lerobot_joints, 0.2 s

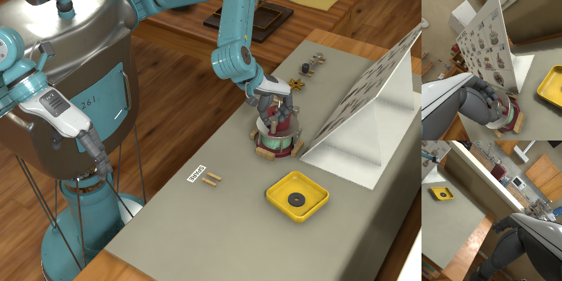R joints 141 69 -83 119 -85 98 -130, 433 -305 316, 0 0 -100, 100 0 0, 96, tips 15 -12 123, 21 106 124, 4 106 125. L joints 126 16 -113 88 85 -99 127, 576 153 133, 0 1 -100, -47 -88 -1, 18, tips 15 -30 124, 24 -64 125, 6 -62 125. Torso joints 223. Base. Camera 993 -702 944, -42 60 -68, 83 55 -3
{"right_j1.pos": 140.9, "right_j2.pos": 69.1, "right_j3.pos": -82.5, "right_j4.pos": 118.6, "right_j5.pos": -84.7, "right_j6.pos": 98.0, "right_j7.pos": -130.2, "right_grip.pos": 100, "right_thumb_x.pos": 15.0, "right_thumb_y.pos": -12.0, "right_thumb_z.pos": 123.1, "right_index_x.pos": 21.2, "right_index_y.pos": 105.6, "right_index_z.pos": 124.3, "right_middle_x.pos": 4.0, "right_middle_y.pos": 106.3, "right_middle_z.pos": 125.3, "left_j1.pos": 126.0, "left_j2.pos": 16.3, "left_j3.pos": -113.3, "left_j4.pos": 87.8, "left_j5.pos": 84.6, "left_j6.pos": -98.8, "left_j7.pos": 126.8, "left_grip.pos": 19, "left_thumb_x.pos": 15.2, "left_thumb_y.pos": -30.1, "left_thumb_z.pos": 124.1, "left_index_x.pos": 24.3, "left_index_y.pos": -63.6, "left_index_z.pos": 124.9, "left_middle_x.pos": 6.4, "left_middle_y.pos": -62.2, "left_middle_z.pos": 125.5, "t1.pos": 222.7, "forward.pos": 0.0, "left.pos": 0.0, "turn_left.pos": 0.0}

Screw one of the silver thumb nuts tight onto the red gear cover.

{"right_j1.pos": 140.9, "right_j2.pos": 69.1, "right_j3.pos": -82.5, "right_j4.pos": 118.6, "right_j5.pos": -84.7, "right_j6.pos": 98.0, "right_j7.pos": -130.2, "right_grip.pos": 100, "right_thumb_x.pos": 15.0, "right_thumb_y.pos": -12.0, "right_thumb_z.pos": 123.1, "right_index_x.pos": 21.2, "right_index_y.pos": 105.6, "right_index_z.pos": 124.3, "right_middle_x.pos": 4.0, "right_middle_y.pos": 106.3, "right_middle_z.pos": 125.3, "left_j1.pos": 126.3, "left_j2.pos": 17.3, "left_j3.pos": -113.2, "left_j4.pos": 89.4, "left_j5.pos": 83.4, "left_j6.pos": -97.5, "left_j7.pos": 125.0, "left_grip.pos": 15, "left_thumb_x.pos": 15.1, "left_thumb_y.pos": -31.0, "left_thumb_z.pos": 124.6, "left_index_x.pos": 24.3, "left_index_y.pos": -60.2, "left_index_z.pos": 125.4, "left_middle_x.pos": 6.4, "left_middle_y.pos": -62.5, "left_middle_z.pos": 124.4, "t1.pos": 222.7, "forward.pos": -0.1, "left.pos": 0.2, "turn_left.pos": 0.0}
